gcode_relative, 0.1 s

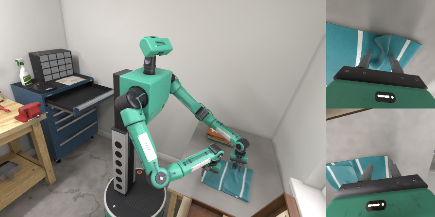R 555 -72 872, -1 0 -100, -100 -1 1, 48. L 734 155 828, 10 0 -99, 99 0 10, 55. Base. Camera 530 -927 1740, -32 83 -47, 91 41 10

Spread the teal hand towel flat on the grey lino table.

T2 G91 G1 X2.5 Y0.5 Z1.8 A0.1 B-1.6 C0.0 S55.5
